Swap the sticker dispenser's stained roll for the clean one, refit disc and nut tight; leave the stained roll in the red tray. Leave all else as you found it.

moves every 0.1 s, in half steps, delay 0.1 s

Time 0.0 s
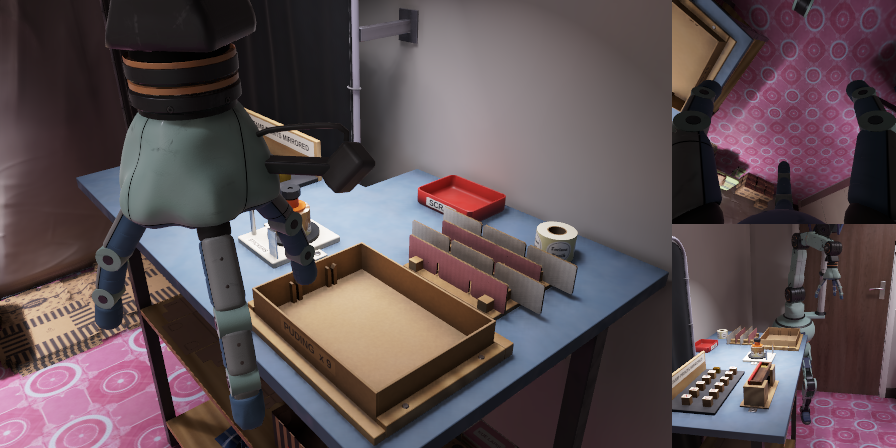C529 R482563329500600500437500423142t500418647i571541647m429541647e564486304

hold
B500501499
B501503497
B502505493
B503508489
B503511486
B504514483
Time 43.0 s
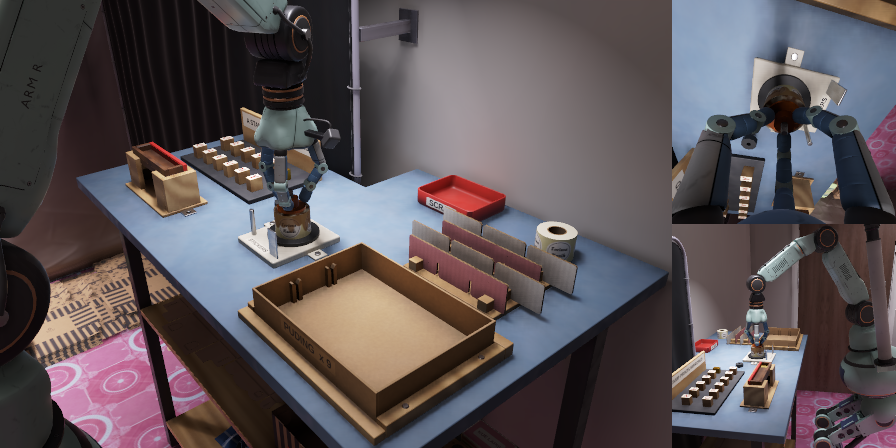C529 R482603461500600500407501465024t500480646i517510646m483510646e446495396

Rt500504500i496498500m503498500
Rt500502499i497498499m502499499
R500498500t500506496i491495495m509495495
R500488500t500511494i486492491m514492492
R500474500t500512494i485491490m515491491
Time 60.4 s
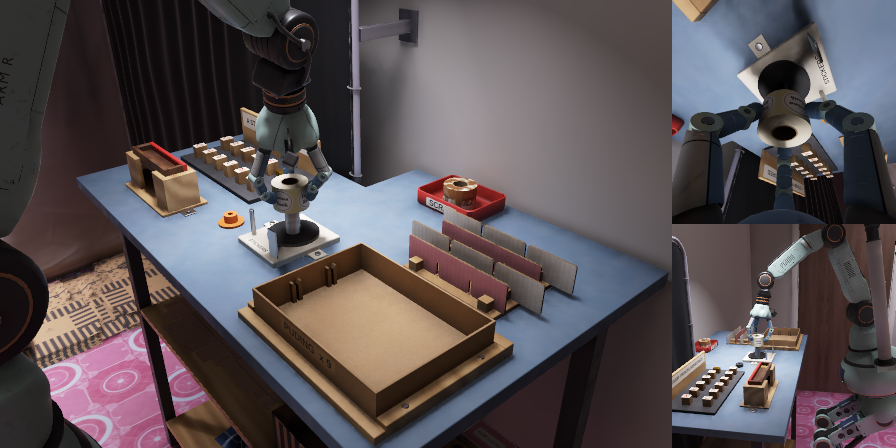C529 R482599461497597524408488537051t500466646i530517646m471517646e443490386

hold
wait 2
R500500500
R500502500
R501508498
R501510498
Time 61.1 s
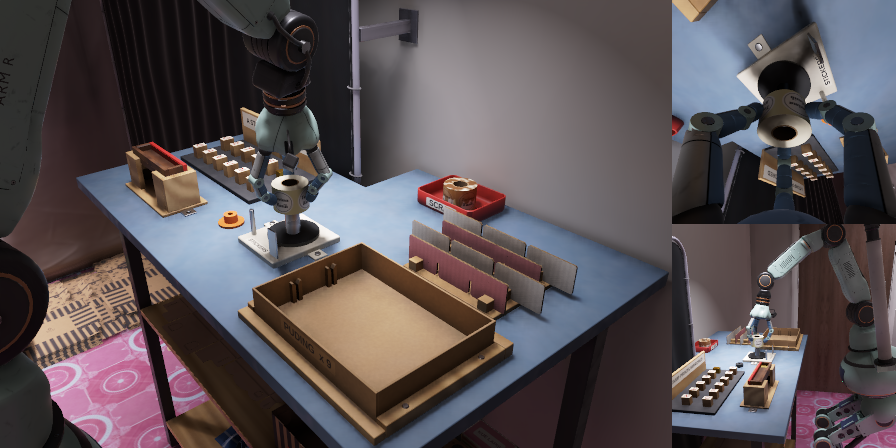C529 R482599461497597524408488537051t500466646i530517646m471517646e443490386

R500510500
R500510500
R500510500
R500510500
R500512500
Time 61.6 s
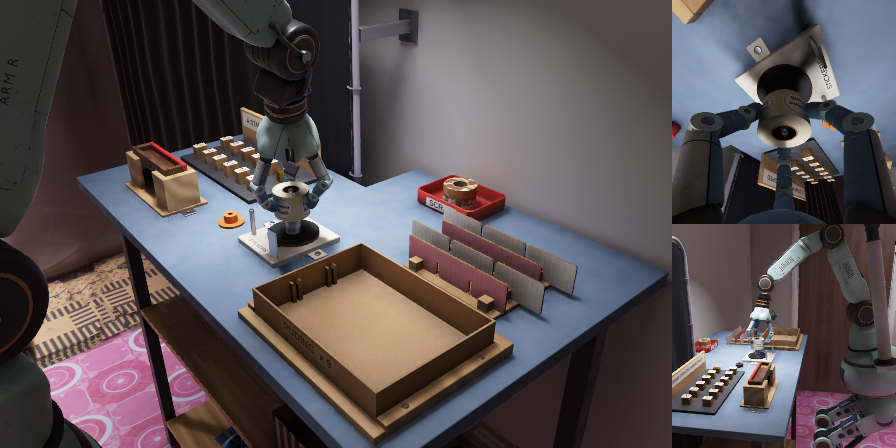C529 R482603461497597525408488537051t500466646i530517646m471517646e444491387

R498512499
R500510500
R500510500
R500510500
R500510500
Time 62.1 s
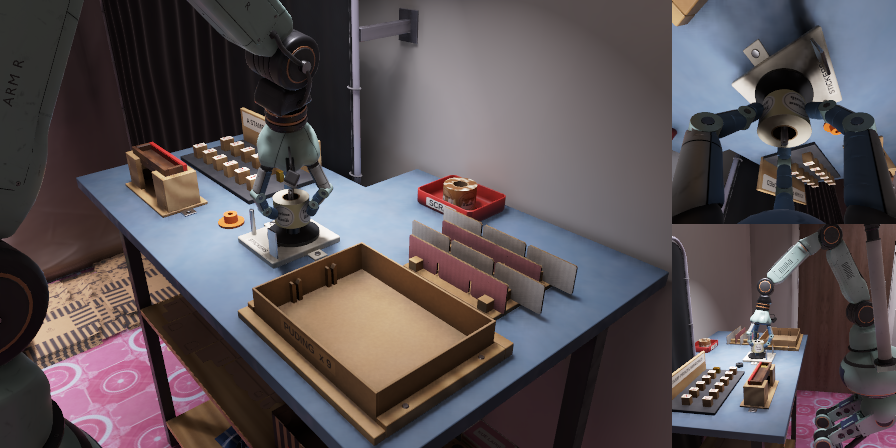C529 R482606461497597524408488537051t500466646i530517646m471517646e445491388

R500510500i483493495m515491495
R500510500
R500510500
R500510500
R500512500
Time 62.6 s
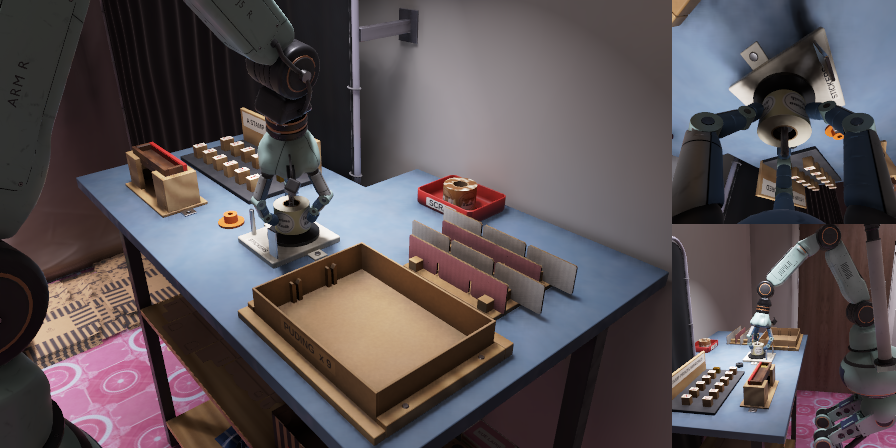C529 R482609461497597524408488537051t500467646i529517646m471517646e446492390

R500512500
R500510500
R500508500
R500508500i484491494
R500500500
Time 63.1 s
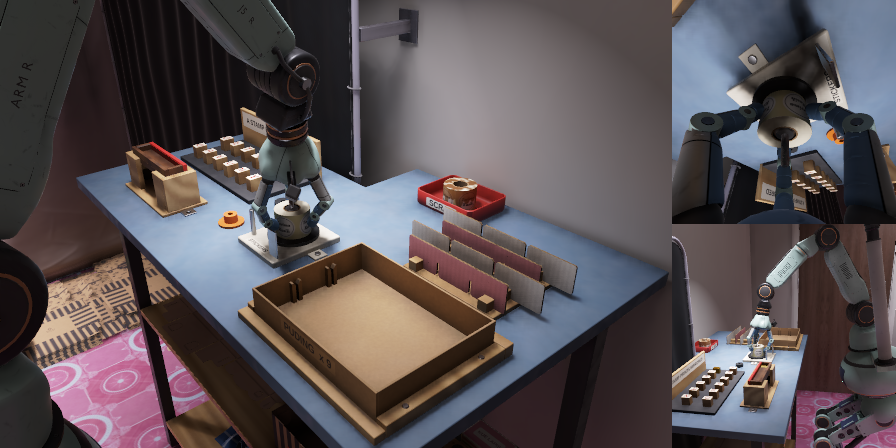C529 R482611461497597525408488537051t500467646i529518646m470517646e447493391

hold
hold
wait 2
Ri485491495m517492495
R500500500500498500500t500509498i489493497m512494497
R500500500500494500500t500502499i497498499m504498499
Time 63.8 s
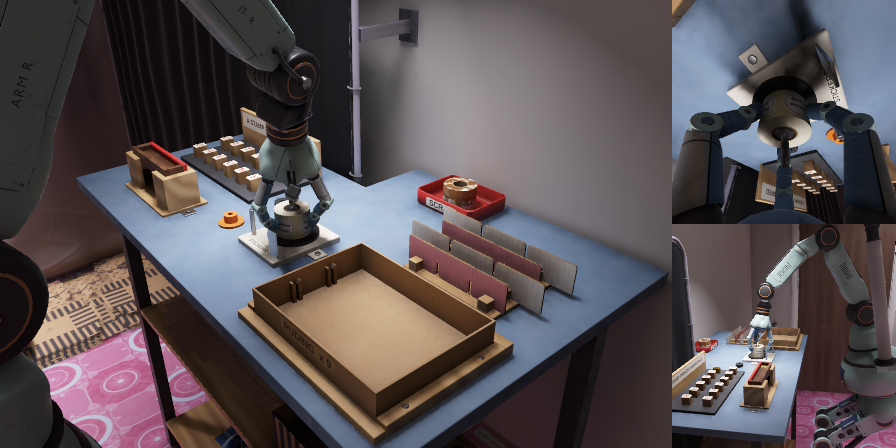C529 R482610461497597524408488536052t500467646i529518646m470518646e447493391

R500500500501492498500t500499500i501501500m499500500
R500500500501492498500t500497500i503502500m497501500
R498494499501492498500t500495500i504503500m495502500
R500484500t500493500i506503500m495503500
R500472500
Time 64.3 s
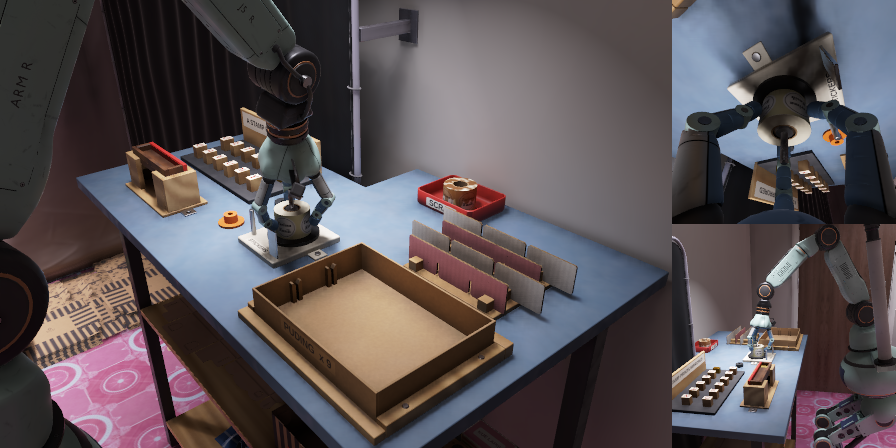C529 R482609461497597524405489530062t500461646i533520646m466519646e446492390

R500462500i503501500
R500452500
R500442500
R495442502t500506500i494496500m506497500
R480458513496502500500t500511500i490494500m510494500
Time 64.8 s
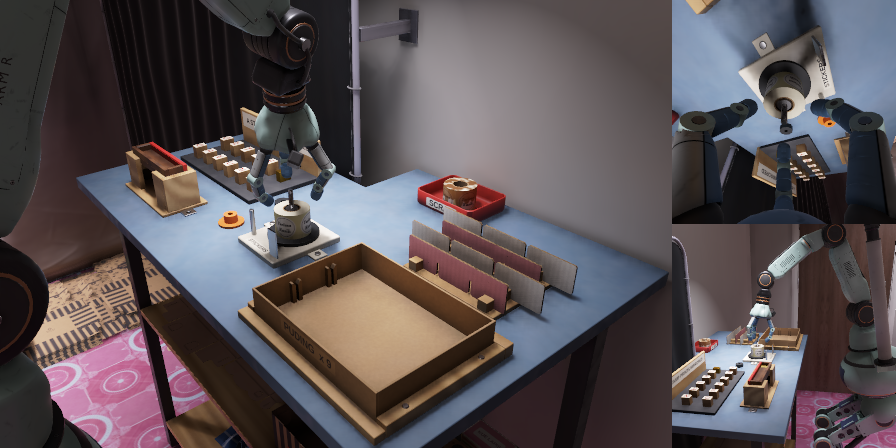C529 R481595461497597525405489530066t500459646i535521646m464520646e442489384

R459478527492502499500t500511500m510494500
R437502539488494497500t500501500i499499500m502499500
R421516548484484496500t500504499i494496498m506497498
R415524550484480496500t500504500i497498500m503498500
R418532549484480496500t500504500i495497499m506497499
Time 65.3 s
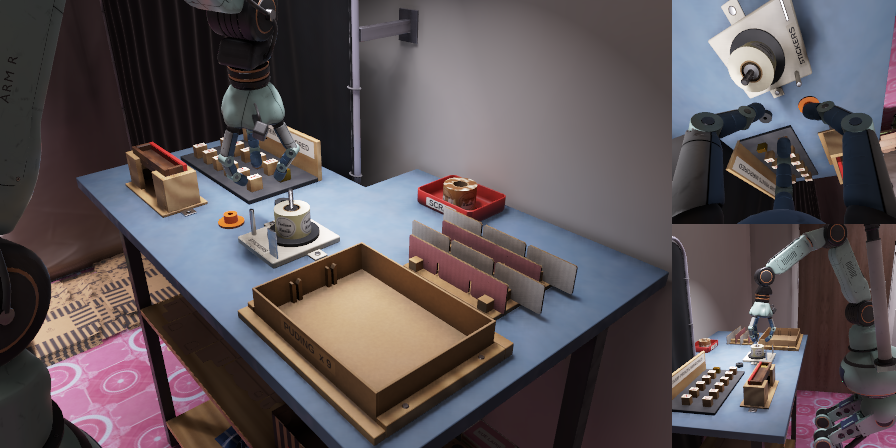C529 R464596472498599512403496523043t500470646i525515645m475515646e440491392

R435548539486480497500t500507498i491495497m510494497
R451562530486482497500t500501500i499499500m502499500
R472562517488486497500t500506499i494496499m506496498
R489550506492490499500t500500501i501500501m499500501
R497526501497494501500t500498501i503502502m496503502
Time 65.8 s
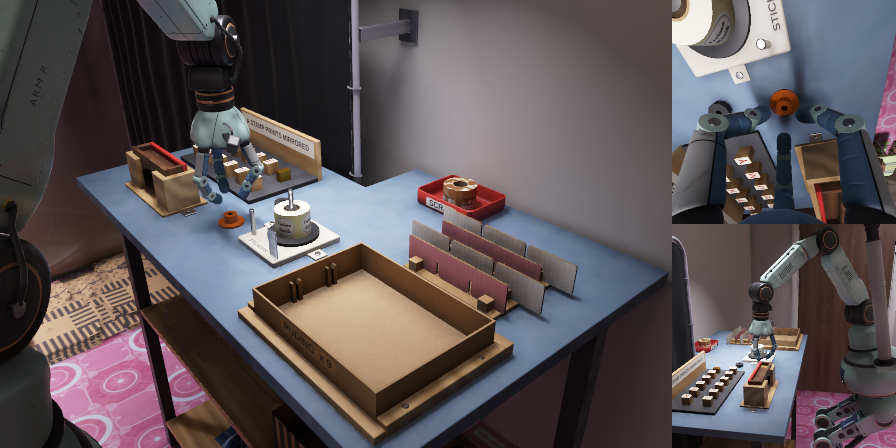C529 R453609478500600501400500509030t500475645i520511645m481511644e439498405

hold
hold
hold
R503512499m499500500
R503524499
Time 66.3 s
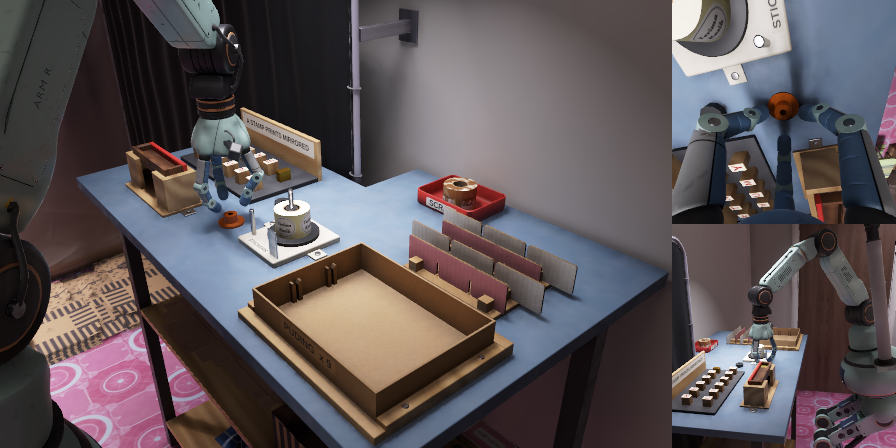C529 R452611478500600500400500508039t500472646i524514647m476514647e439499408

R500528500
R500524500t500505500i495497500m505497500
R500518500t500511500i490494500m510494500
R500512500t500511500m510494500
R500508500t500502500i497498499m503498499
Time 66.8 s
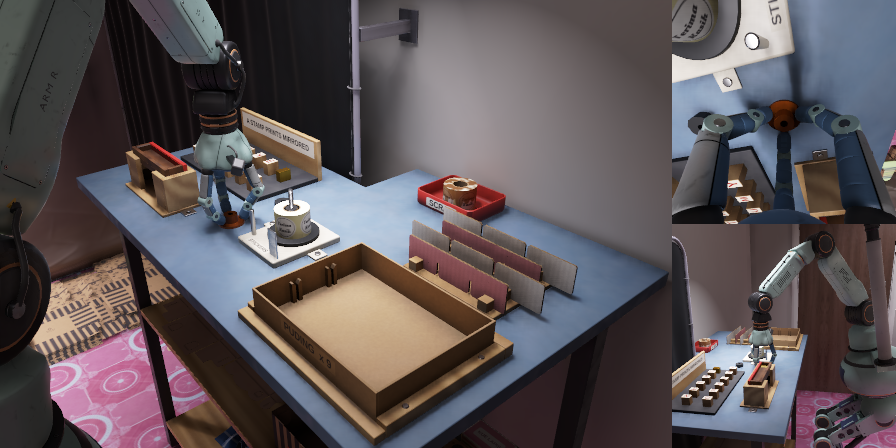C529 R453618478500600500400500508026t500479646i518510647m482511647e440501410

Rt500505498i492495496m508495496
Rt500509495i486492492m513492492
Rt500512494i484491491m516491491
Ri485492492m515492492
Rt500511495
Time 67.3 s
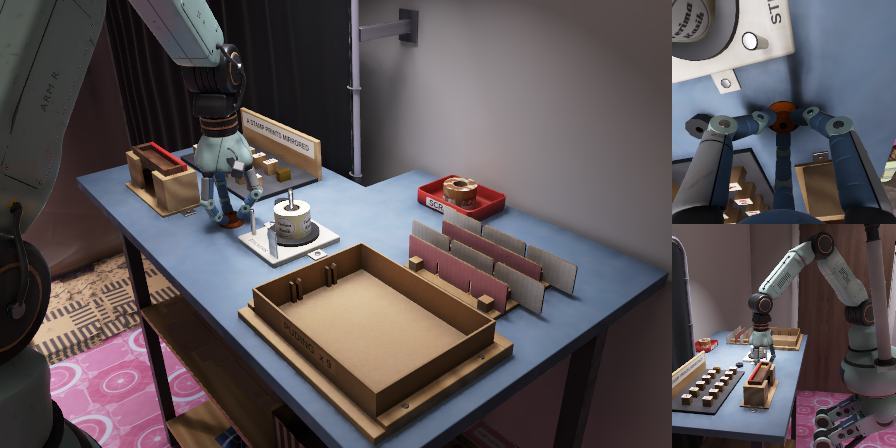C529 R453618478500600500400500508018t500482645i514508645m485508645e440502411

R500498500
R500486500m515493492
R500468500
R503442497500492500500
R511418494500484500500
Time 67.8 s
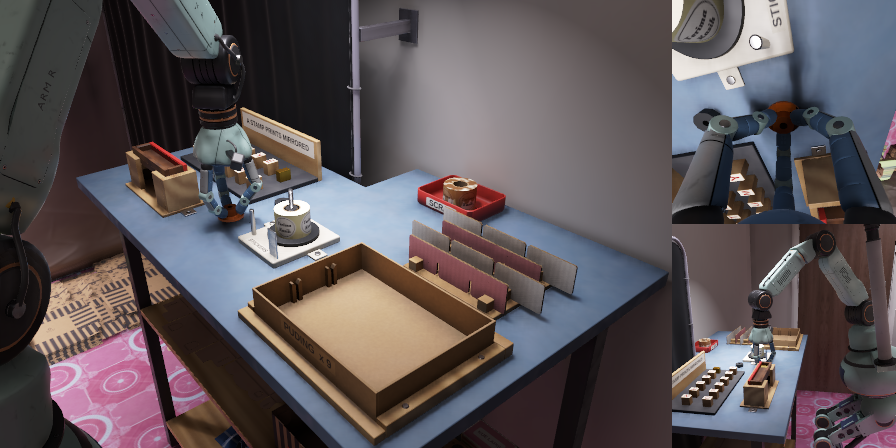C529 R453613478500600500400500507018t500482645i514508645m485508645e440501409

R529414481500480500500
R550424471500480500500
R572444460498480499500
R583466453498480499500
R586478450500480500500
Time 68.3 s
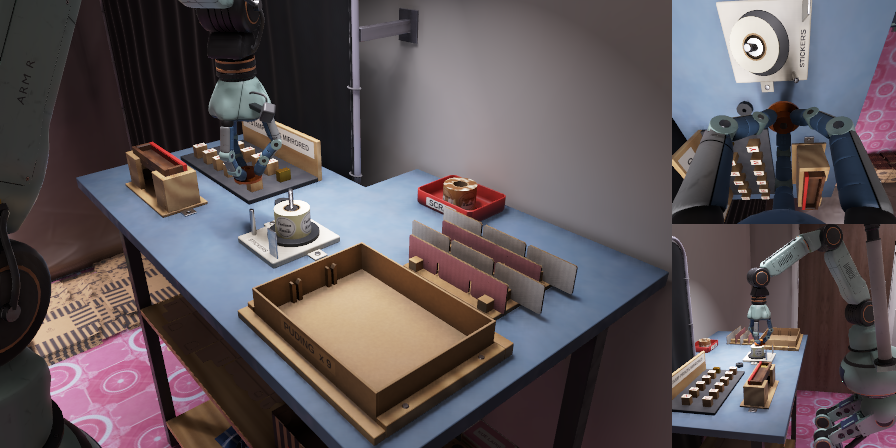C529 R468593469500600500401500486018t500482645i514508645m485508645e441493395

R579486454500482500500
R556498466498486499500
R533510481498492499500
R516514491501496498500
R505514498501498498500
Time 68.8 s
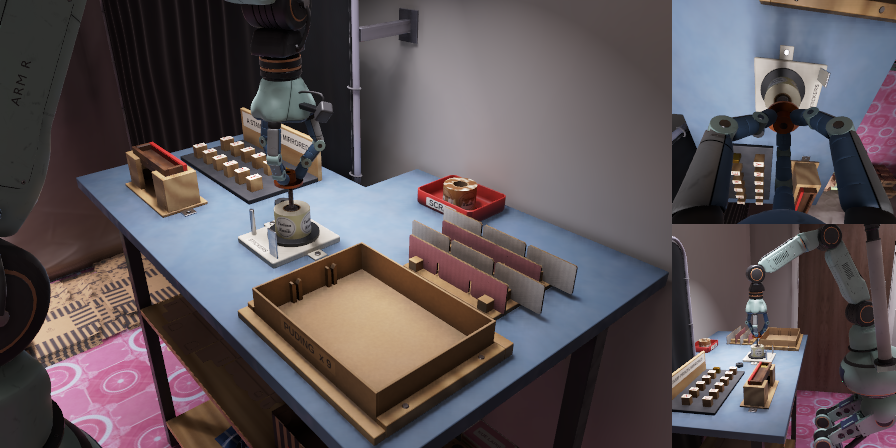C529 R481593461499600500403499475018t500482645i514508645m485508645e444492392

R500508500
hold
hold
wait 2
R500502500
R500506500
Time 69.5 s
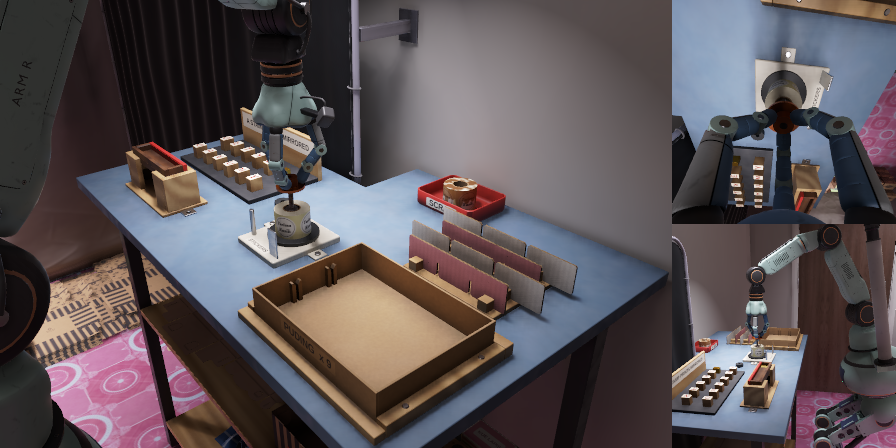C529 R482594461500600500403500475018t500482645i514508645m485508645e444493392

R500510500
R500510500
R500510500
R500512500
R500512500
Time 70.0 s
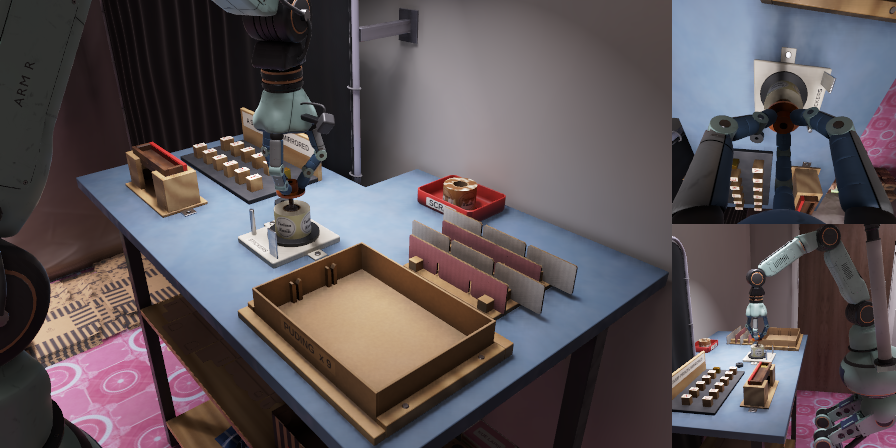C529 R482597461500600500403500475018t500482645i514508645m485508645e445493393

R500510500t500510496i486491492
R498510499
R500510500
R500510500
R500510500
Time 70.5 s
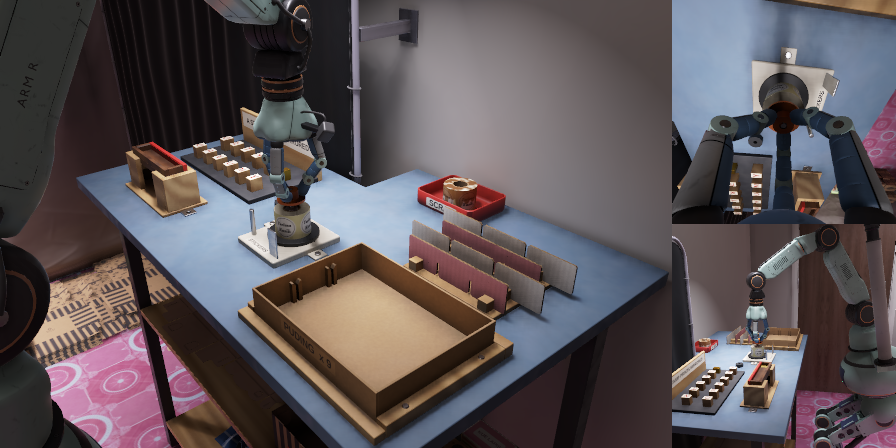C529 R482600461500600500403500475018t500482646i515508645m485508645e445494394

R500510500
R500510500
R500512500
R500512500
R500510500
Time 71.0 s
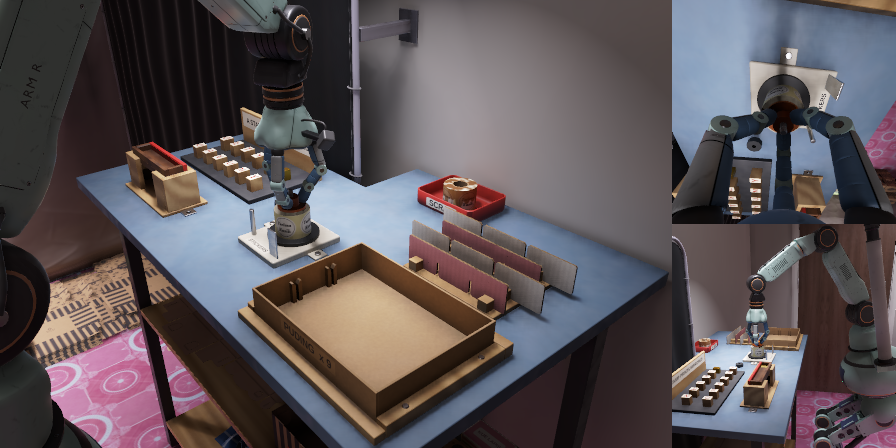C529 R481603461500600500403500475018t500482646i515508645m485508645e446495396

R500508500
hold
R500500500
hold
hold
hold
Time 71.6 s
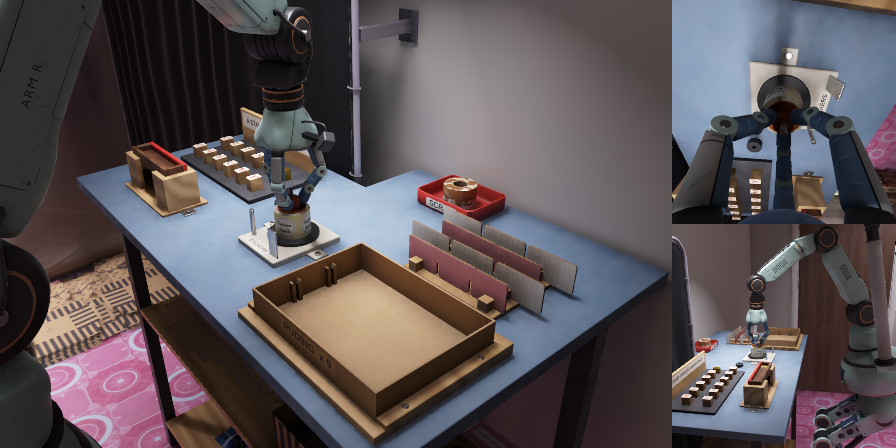C529 R482603461500600500403500475018t500482646i515508645m485508645e446495396

hold
hold
R500500500500496500500t500505498i493496497m507496497
R500500500500492500500t500501500i499500500m501500500
R500500500500492500500t500498500i502501500m498501500
R500496500500492500500t500496500i504502500m497502500
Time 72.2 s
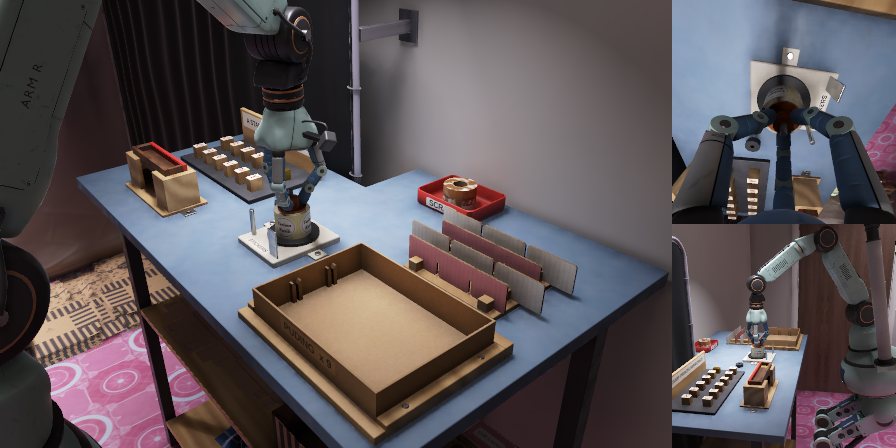C529 R482603461500600500404500471020t500481646i516509646m484509646e446495396

R500486500t500491500i508504500m493504500
R500476500500498500500t500491500i508505500m492505500
R500466500t500495501i506504501m494504501
R499460504t500495501i506504501m494504501
R494466519500502500500
